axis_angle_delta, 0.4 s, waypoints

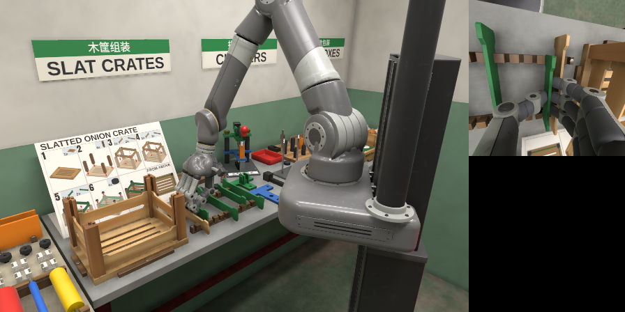R 473 -69 52, 14 22 -97, 49 83 26, 1, tips 0 -10 175, 30 14 177, 0 14 177, -30 14 178. Base. Camera 54 801 570, 29 -89 -34, -95 -31 0

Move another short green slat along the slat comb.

position: -0.2 -0.3 2.6; rotation: -0.86 0.50 0.00 5.9; gripper: 0.0; thumb: 0.0 1.1 -0.5; index: 0.0 -0.6 -0.2; middle: 0.0 -0.6 -0.2; ring: 0.0 -0.6 -0.2
base: 0.0 0.0 0.0
